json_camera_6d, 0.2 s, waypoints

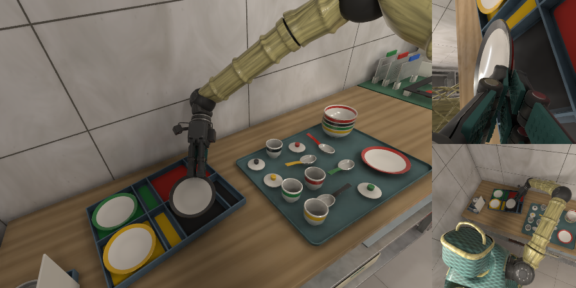R -58 81 674, -7 96 -27, 18 28 94, 5. Base. Camera 559, -11 -80 -59
{"arm": {"position": [-0.058, 0.081, 0.674], "rotation": [-0.981, -0.013, 0.192, 0.181, 0.280, 0.943], "gripper": 0.005}, "base": [0.000, 0.000, 0.000]}

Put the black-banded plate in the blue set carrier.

{"arm": {"position": [-0.054, 0.097, 0.682], "rotation": [-0.981, -0.024, 0.194, 0.179, 0.285, 0.942], "gripper": 0.000}, "base": [0.000, 0.000, 0.000]}
